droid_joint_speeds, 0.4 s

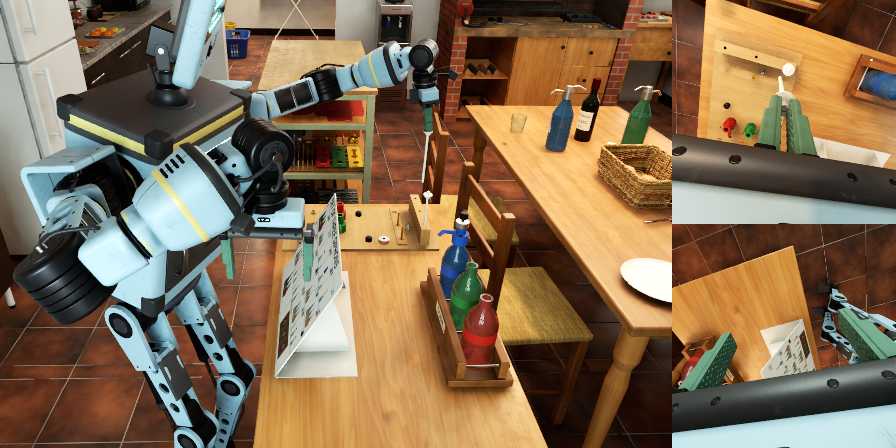R joints 114 54 -72 103 104 -115 -56, 421 -298 443, 0 -1 -100, -94 -34 0, 110. L joints 107 71 -71 74 80 -105 27, 470 591 395, 15 7 -99, 44 -90 0, 8. Torso joints 498. Base. Camera 771 -914 941, -31 81 -50, 93 37 2

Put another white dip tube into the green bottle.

[0.00, 0.00, 0.00, 0.00, 0.00, 0.00, 0.00, 0.00, 0.08, -0.29, 0.13, 0.29, 0.10, -0.27, 0.25, 1.00, 0.000, 0.000, 0.000, 0.000]
